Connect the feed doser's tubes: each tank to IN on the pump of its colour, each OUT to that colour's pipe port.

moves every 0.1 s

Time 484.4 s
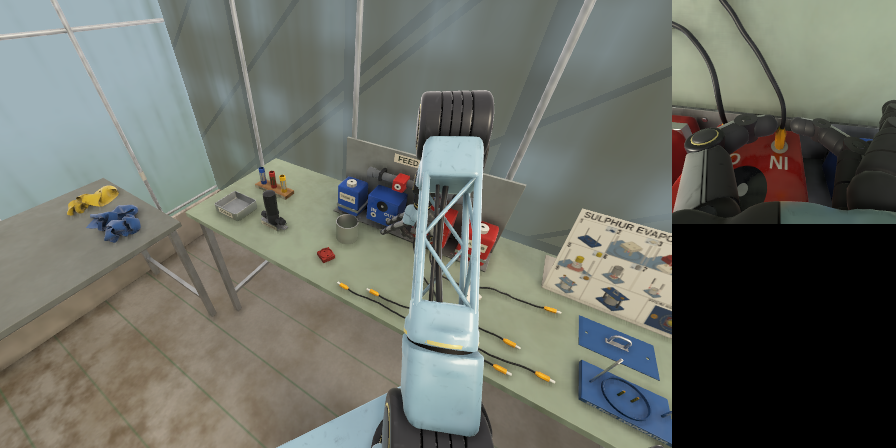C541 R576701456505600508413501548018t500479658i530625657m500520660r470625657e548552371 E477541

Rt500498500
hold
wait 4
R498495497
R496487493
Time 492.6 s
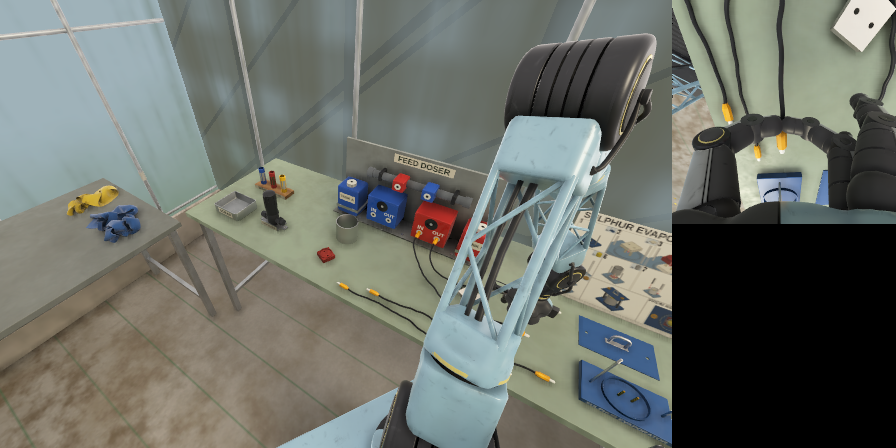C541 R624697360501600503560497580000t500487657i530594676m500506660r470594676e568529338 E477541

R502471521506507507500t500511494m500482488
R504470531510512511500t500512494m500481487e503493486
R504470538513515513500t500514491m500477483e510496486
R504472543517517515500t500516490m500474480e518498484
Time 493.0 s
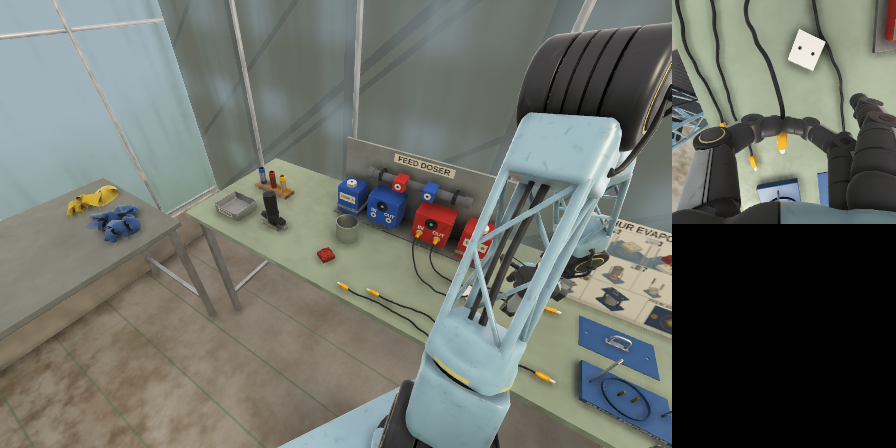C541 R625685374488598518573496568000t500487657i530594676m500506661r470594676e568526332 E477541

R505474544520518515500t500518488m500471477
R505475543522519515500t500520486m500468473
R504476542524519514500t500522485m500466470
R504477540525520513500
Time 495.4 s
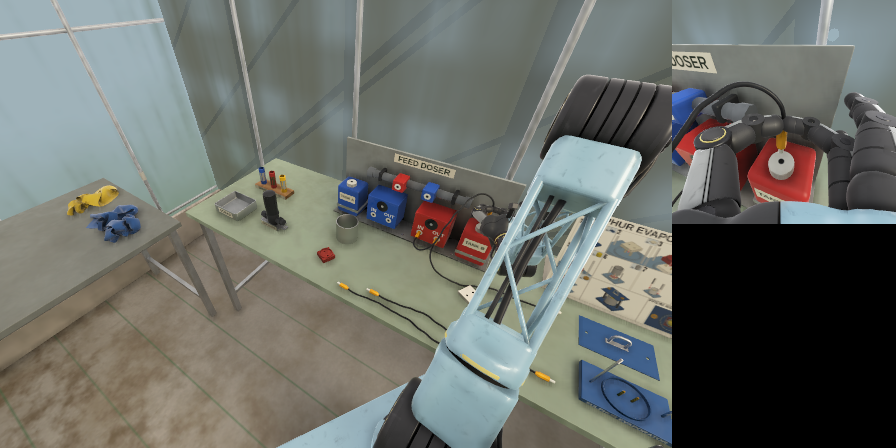C541 R632654445522511597597507477000t500487658i530589679m500507662r470589678e587540342 E477541

Ri500505498r500504498
Rr500503498
R499500500i500502499r500503499
R498504499499500498500
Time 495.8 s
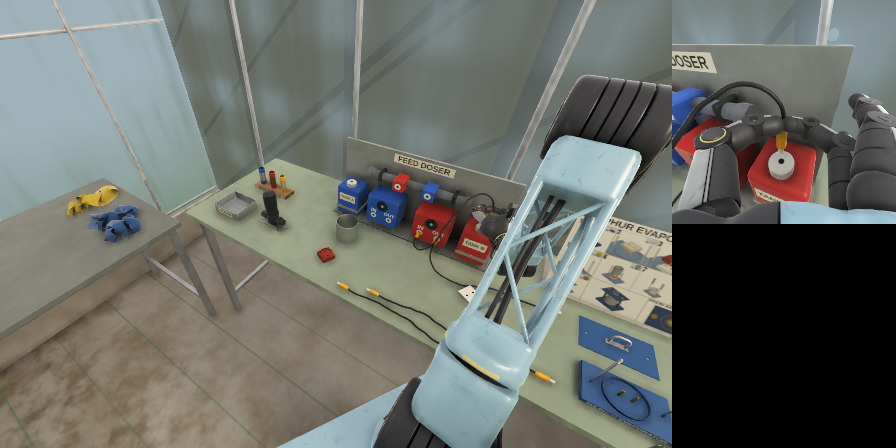C541 R631654445522512597597507477000t500487658i530593677m500507662r470594677e587540342 E477541

R496510498497500496500
R496512499497500496500t500512493i500501499m500478485
R497511500t500513492m500477484
R499509501499500499500t500512492m500479485
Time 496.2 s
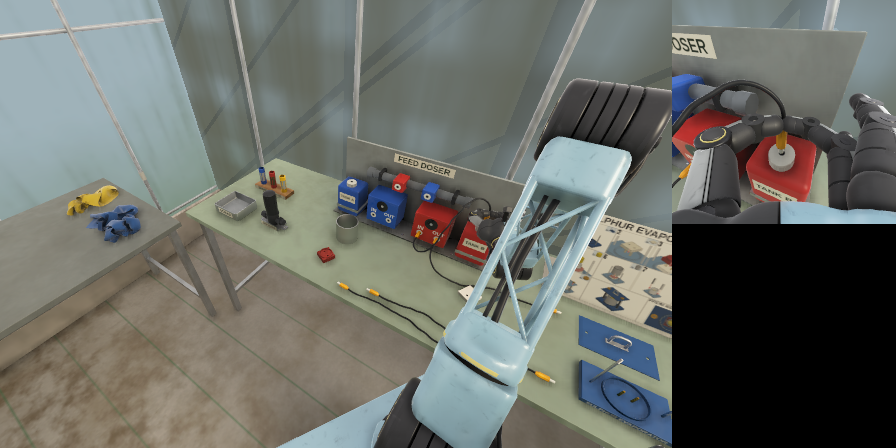C541 R630659444522514597597502477000t500488658i530594676m500507662r470594677e587542344 E477541

R500506502t500511493m500480486
R500504503
R501503503
R501504502
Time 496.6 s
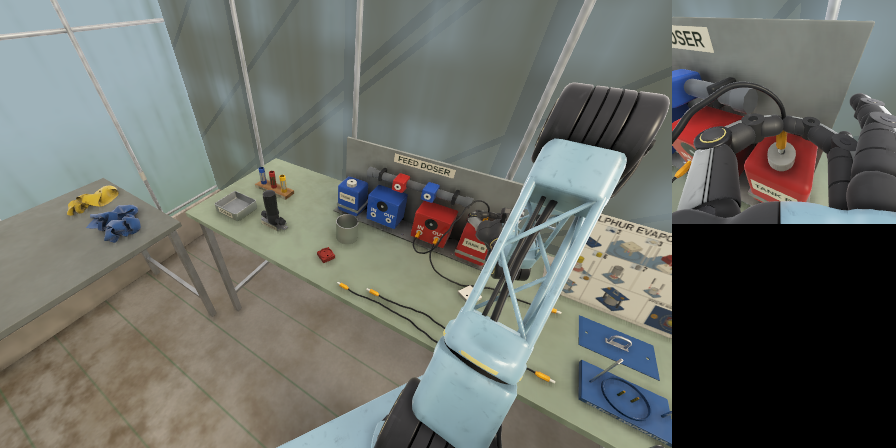C541 R631661445522514596597501477000t500487658i530594676m500507662r470594677e587544346 E477541

R500504500
hold
hold
R500501500t500513491m500477483
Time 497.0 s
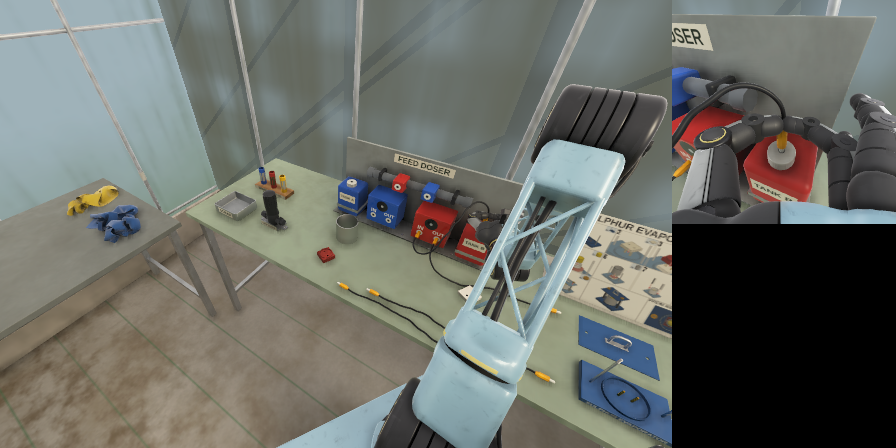C541 R630662445522514596597501477000t500487658i530594676m500507662r470594677e588544347 E477541

Rt500516490m500473480
Rt500519487m500469475
Rt500521485m500466471
R499502499t500523483m500464467
R499504499
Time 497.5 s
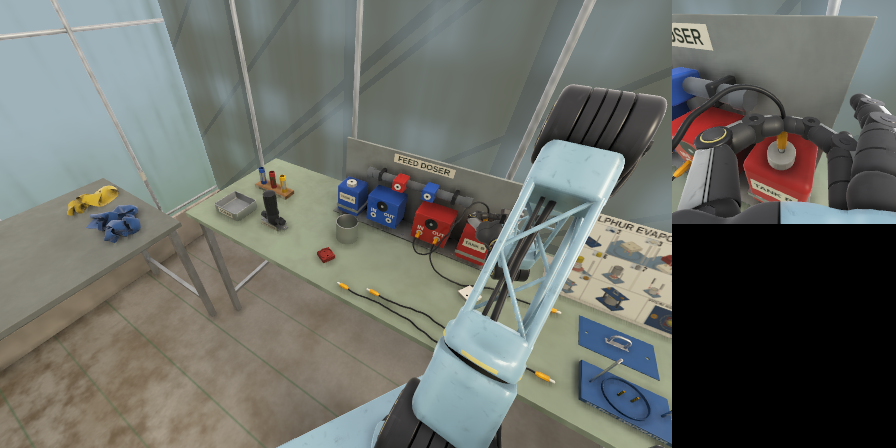C541 R630662445522514596597501477000t500488658i530594676m500507662r470594677e588545347 E477541

R500506500
R500508500
R500508500
R500509499
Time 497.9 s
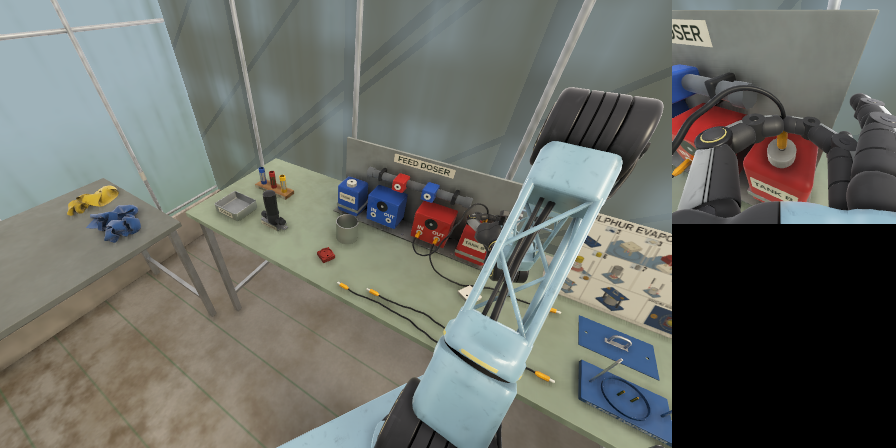C541 R630663446522513597597501477000t500488658i530594676m500507662r470594677e589546348 E477541

R500511500
R500513500
R500514500
R500513501
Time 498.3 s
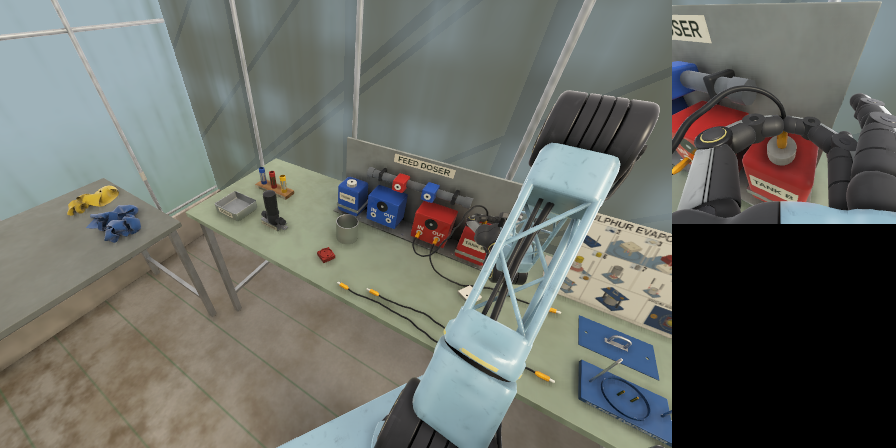C541 R631665446522513597597501477000t500488658i530594676m500507662r470594677e589547349 E477541

R500515501
R500518501m500463468
R501501502
R500501502t500522484
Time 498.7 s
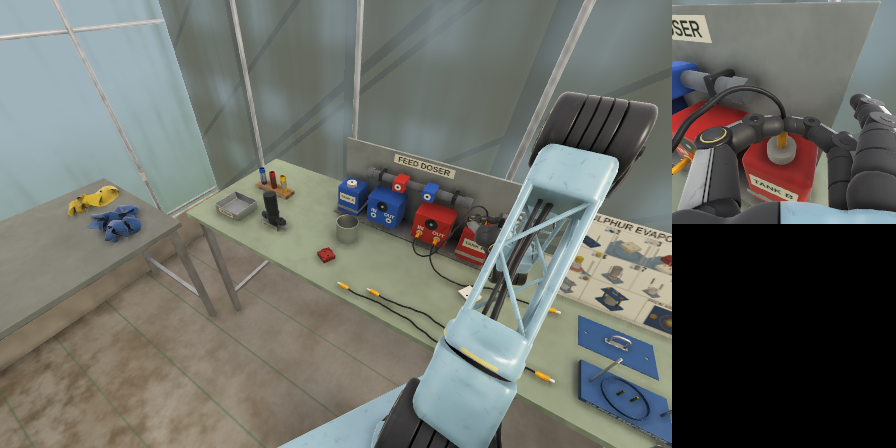C541 R631664445522514596597501477000t500488658i530594676m500507662r470594677e589547349 E477541

hold
Rt500521485m500465470r500500499
Rt500522484i500501500m500464469r500501499
Rm500464468
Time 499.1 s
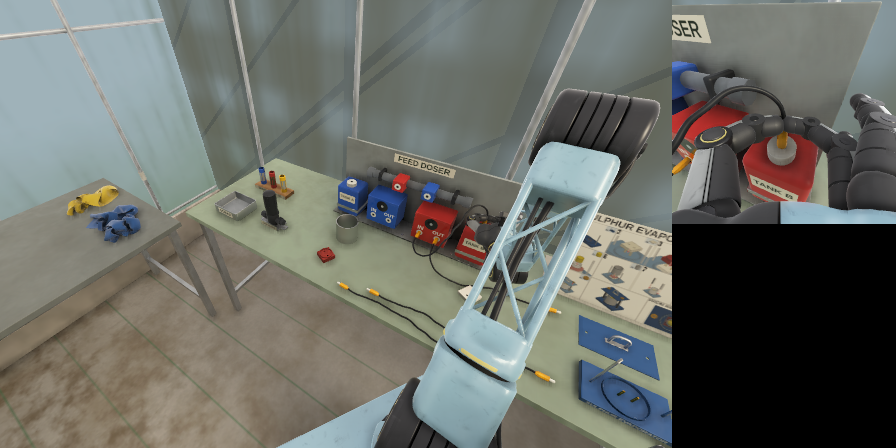C541 R630664445522514596597501477000t500488658i530595676m500507662r470594676e588546349 E477541

R500502501r500501500
R500499501i500499500
R500497501
R500497501t500521485m500465470
Rt500519486i500501500m500467473r500501500
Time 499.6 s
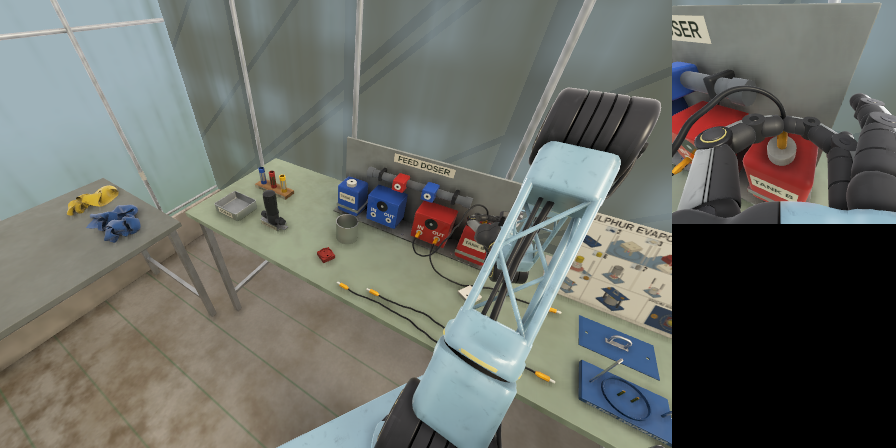C541 R630664445522514596597502477000t500488658i530595676m500507662r470596676e588546348 E477541

Rt500517489i500503499m500470477r500502499
Rt500515490i500505498m500473480r500504498
Rt500514491i500505498m500475482r500505497
R500498500t500508494i500511494m500485488r500511494
R500499500t500497498i500516490m500502495r500518489
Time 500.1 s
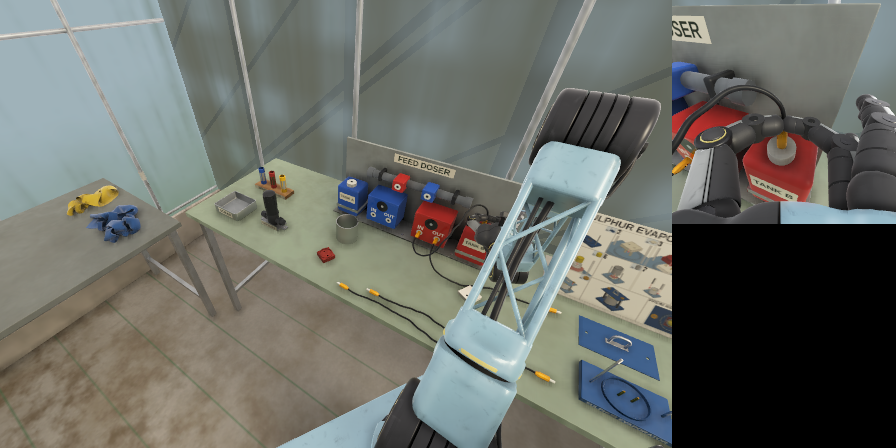C541 R630664445522514596597501477000t500488658i530603672m500507662r470604672e588546348 E477541

Rt500490501i500520486m500512498r500522485
Rt500489501i500516489m500514499r500516489
Rt500491501i500510492m500513501r500510492
R499500497t500496500i500506495m500506501
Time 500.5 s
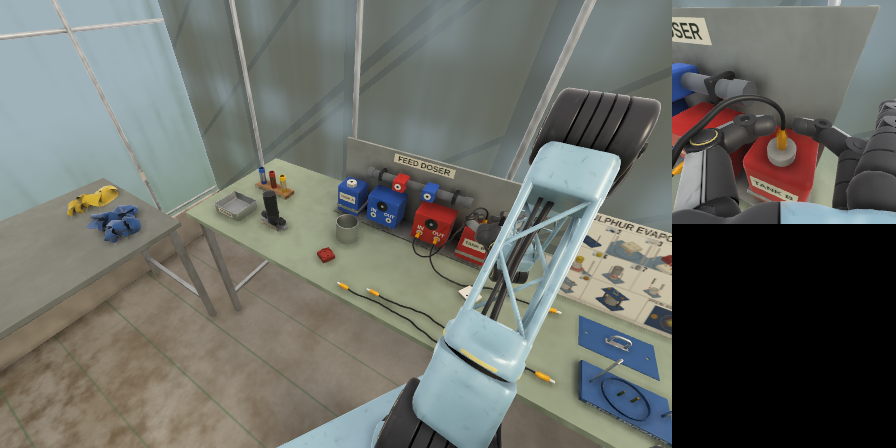C541 R631664445522514596597501477018t500478658i530621660m500520660r470623659e588546348 E477541

R497497490m500501500r500502498
R493493481500499500500
R489489474500497500500
R485487470500494500500m500499500r500503497
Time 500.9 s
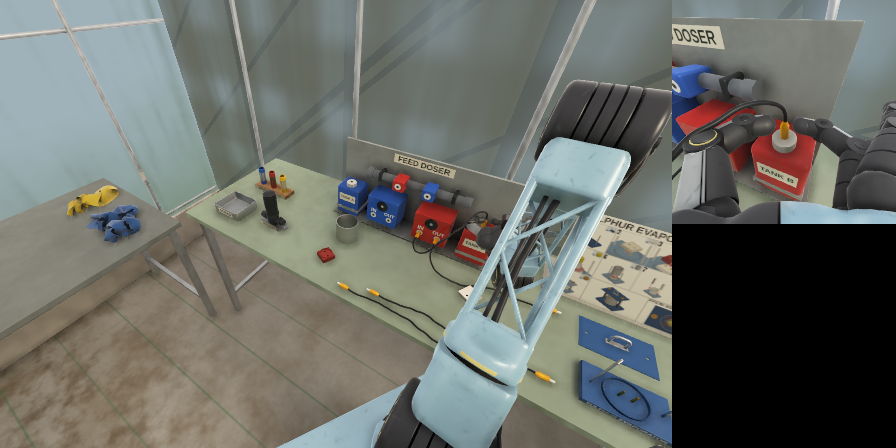C541 R627661437520514597598502479021t500477658i530624657m500521660r470623659e587542344 E477541

R484484472499487500500t500501500
R484482475498480500500
R486480479496476500500e501485476
R486479481496474499500e500487479
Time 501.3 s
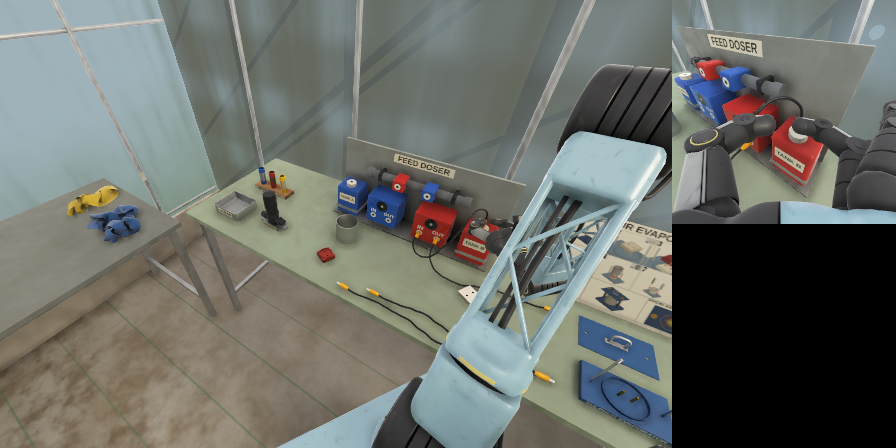C541 R620653427494517598600501506019t500478658i530624657m500520660r470622659e587536335 E477541

R485477483496472497500
R485476484497470496500
R484476486498469494500
R481477487498467491500
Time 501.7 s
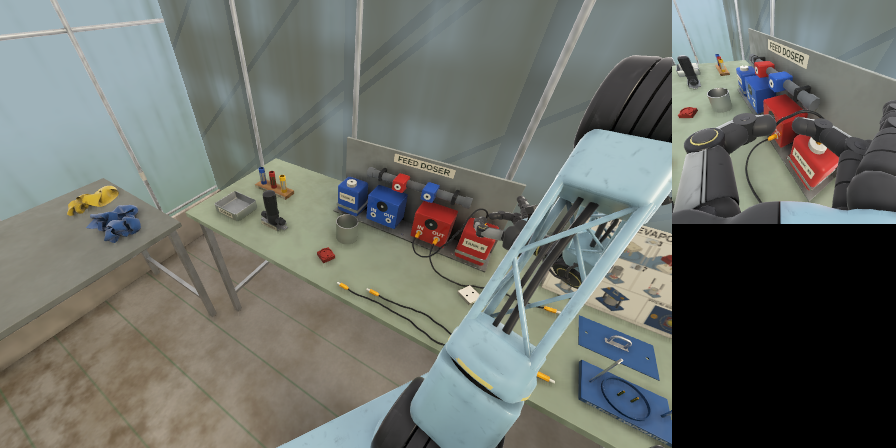C541 R612644421457523588589495545019t500478658i530624657m500520660r470622659e587532328 E477541

R478479488499466488500
R476483488499466485500
R473491491500466483500
R470498493501467481500
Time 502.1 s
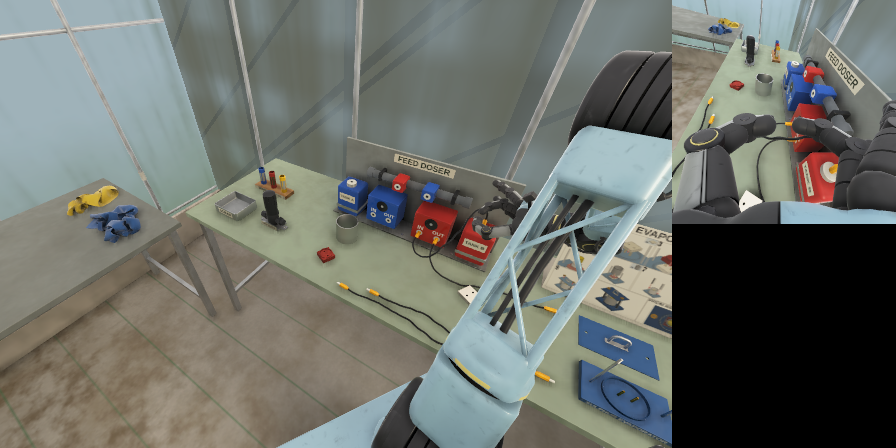C541 R602638415429536560557479579019t500478658i530624657m500520660r470622659e584531329 E477541

R471505495502468480500
R472510497502469479500
R473513499502470478500
R474515500503471477500
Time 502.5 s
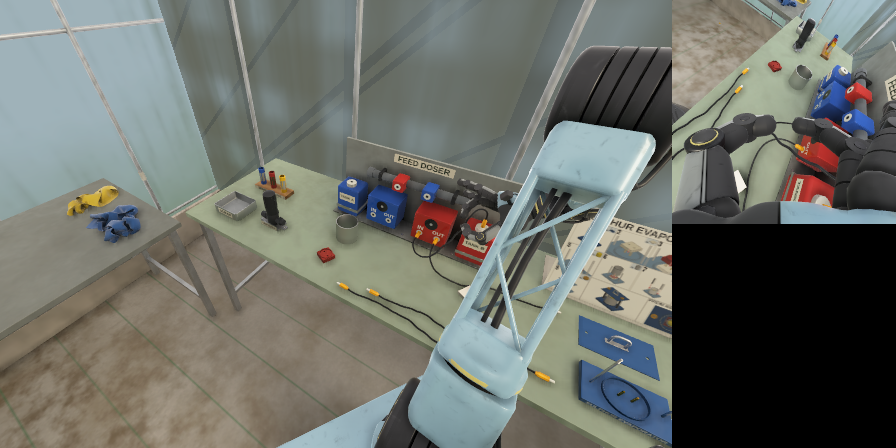C541 R591643413423557530511466593019t500478658i530624657m500520660r470622659e578530333 E477541

R475516499504472476500
R476517498504472476500
R476517499504472476500
R476517499505472476500
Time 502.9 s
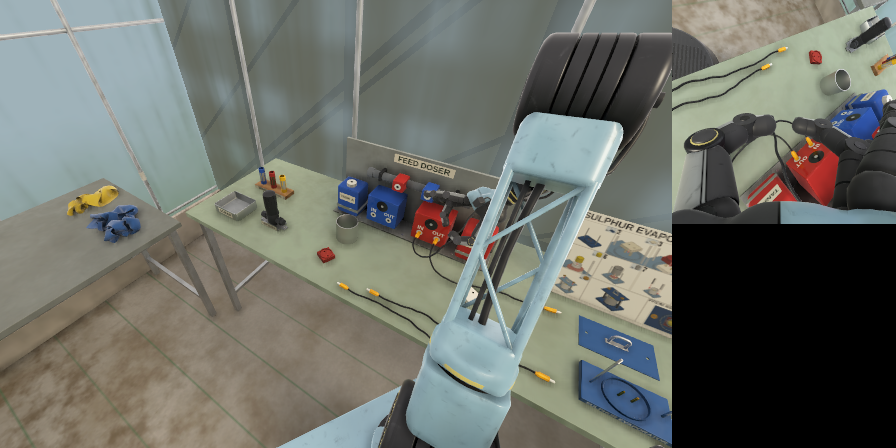C541 R581651412439579506463464586019t500478658i530624657m500520660r470622659e568527335 E477541

R476518499505472477500
R476519498505471478500
R476519498505471479500
R476519497506470480500
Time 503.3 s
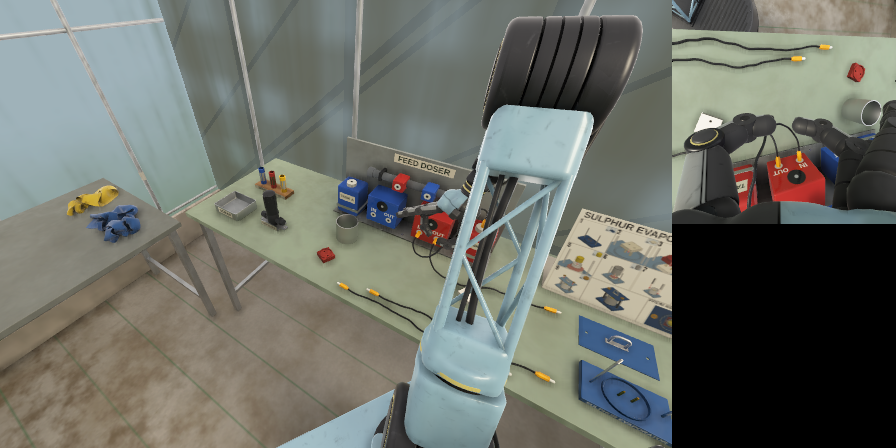C541 R572659411465593493423476559019t500478658i530624657m500520660r470622659e556524334 E477541

R475519495506469482500
R475520495505468484500
R474521495505467486500
R474521494505466488500
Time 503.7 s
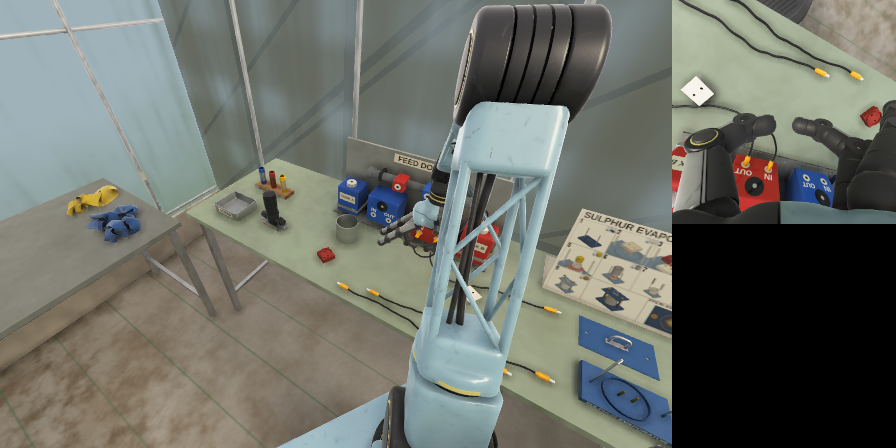C541 R563668409490599491402491515019t500478658i530624657m500520660r470622659e546522333 E477541

R474521492505466491500
R474521491504465493500
R473522490503465496500
R471522489503465498500
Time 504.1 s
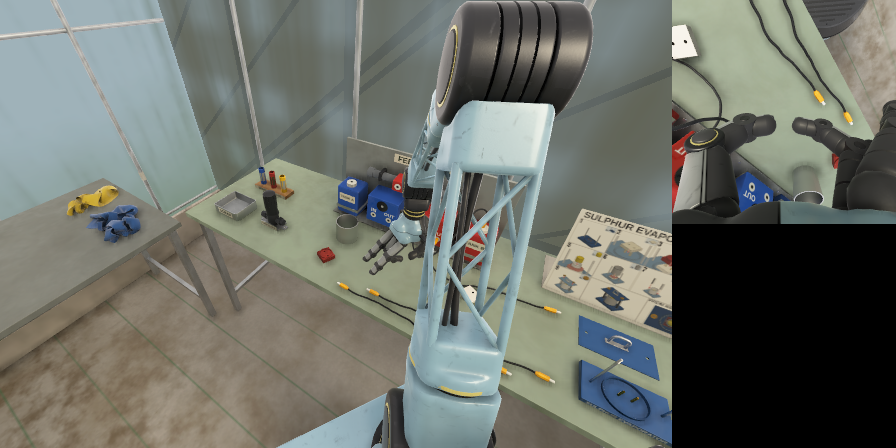C541 R552677405502600494406500466019t500478658i530624657m500520660r470622659e541521333 E477541

R471523488503465501500
R471524487503465503500
R473526486502468504500e505505508
R476527487501472504500e505507513
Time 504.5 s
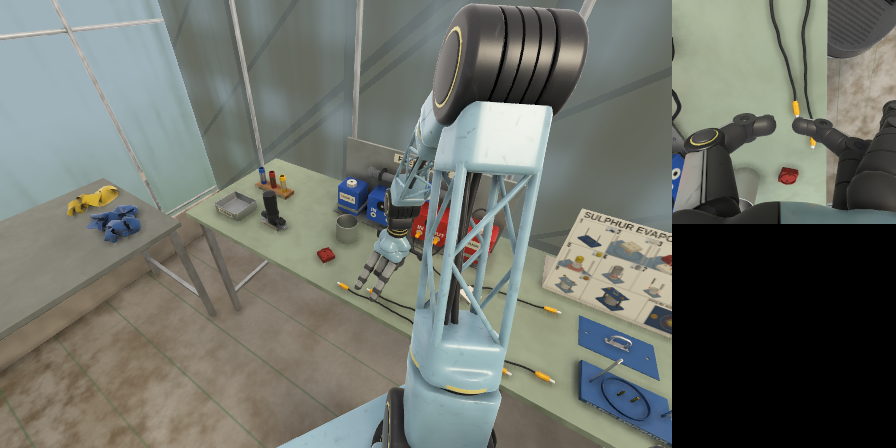C541 R541687400500600498433499426019t500478658i530624657m500520660r470622659e542522335 E477541

R481527490500480503500
R488526494500489502500
R494521496
R497511498500500500500
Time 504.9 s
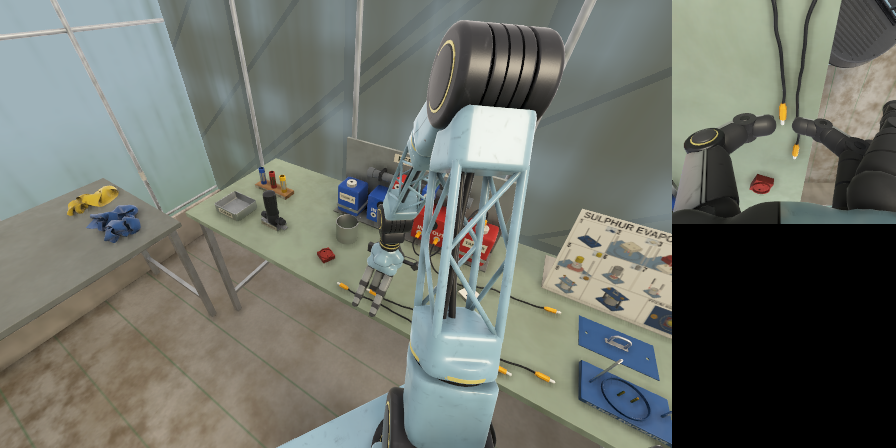C541 R536697397498600498444498417019t500478658i530624657m500520660r470622659e543526342 E477541

hold
R500500500
hold
hold
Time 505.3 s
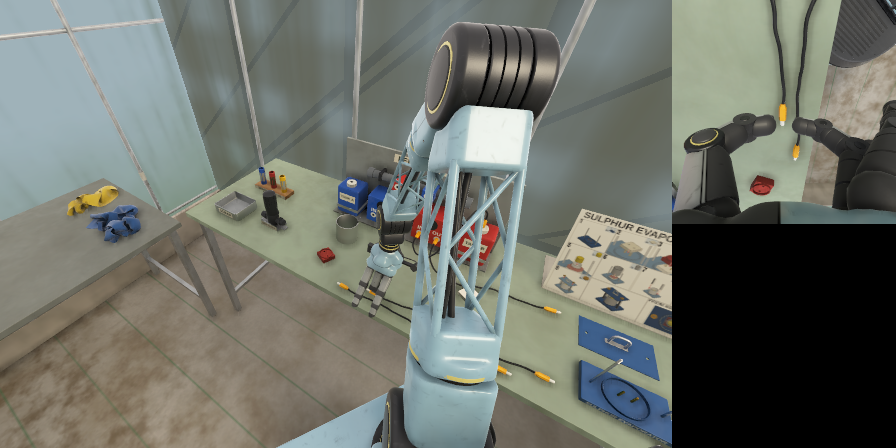C541 R536697397499600498444498417019t500478658i530624657m500520660r470622659e542527343 E477541

R501507500499499501500
R501515500498499501500
R502523500497498501500
R502524500498498501500
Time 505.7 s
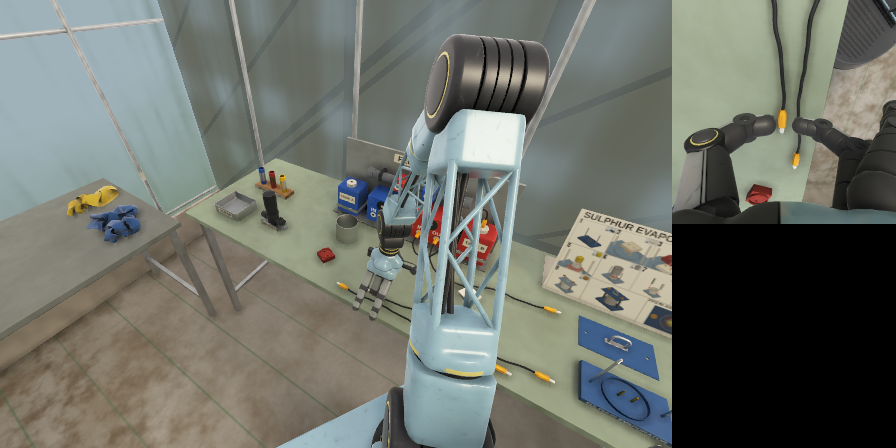C541 R536702397498600496445495416019t500478658i530624657m500520660r470622659e544530348 E477541

R502524500499498501500
R501523500499499501500
R500519500
R500515500
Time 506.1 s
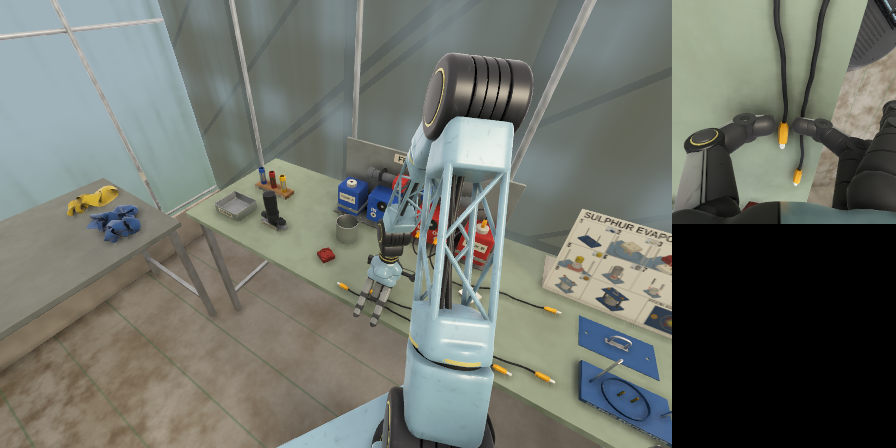C541 R537712397496600494447493416019t500478658i530624657m500520660r470622659e547537356 E477541

R500510500
R500506500
R500503500
hold
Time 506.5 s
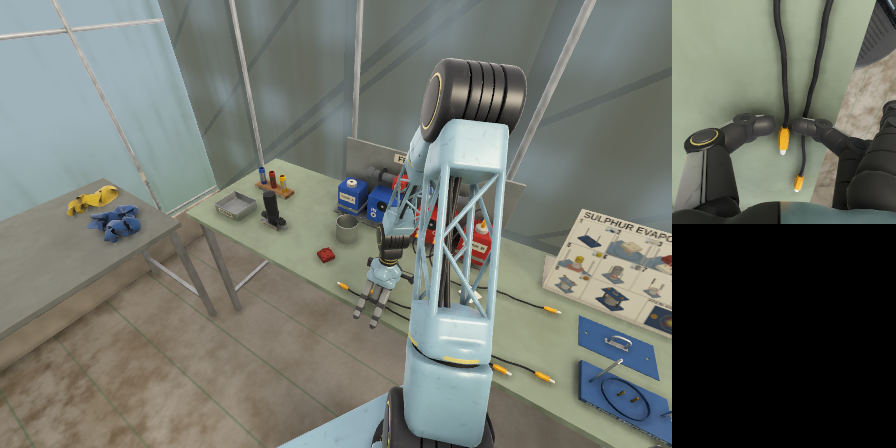C541 R537714397496600494447493416019t500478658i530624657m500520660r470622659e547539358 E477541

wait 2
Rt500503500m500497500r500502498
Rt500504500m500495500
Rt500504500
Rt500504500m500495500r500503497
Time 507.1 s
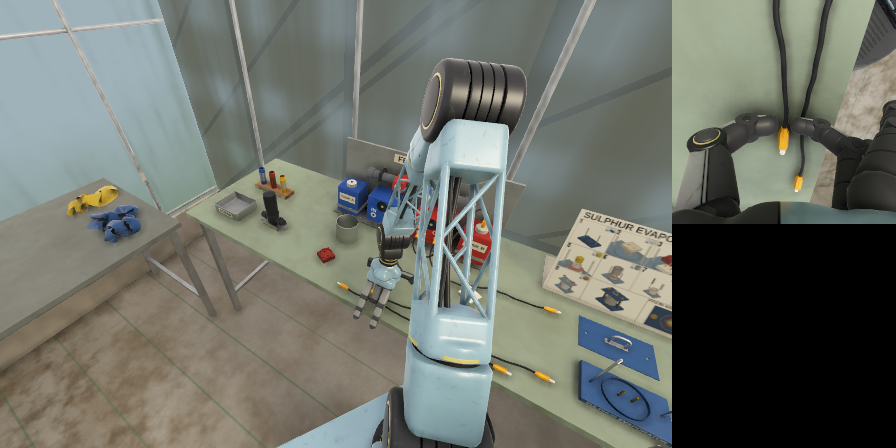C541 R537714397496600494447493416013t500481658i530624657m500518660r470621660e547539358 E477541

Rt500503500m500495500
Rt500503500m500495500
Rt500504500m500495500
Rt500504500m500495500
